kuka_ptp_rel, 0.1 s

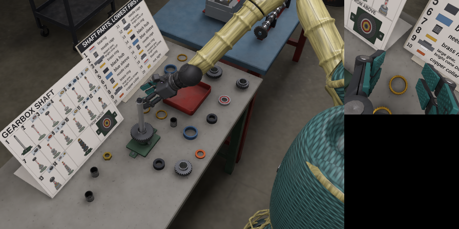R joints 122 28 48 117 41 34 93, 787 28 94, 65 40 -64, 52 -86 0, 66. Torso joints 502. Base. Camera 48 746 1223, 41 -49 -77, -77 -64 0

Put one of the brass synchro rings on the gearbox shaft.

PTP_REL {A1 -0.16, A2 -0.14, A3 -0.11, A4 -0.42, A5 -0.04, A6 -0.28, A7 -0.03}
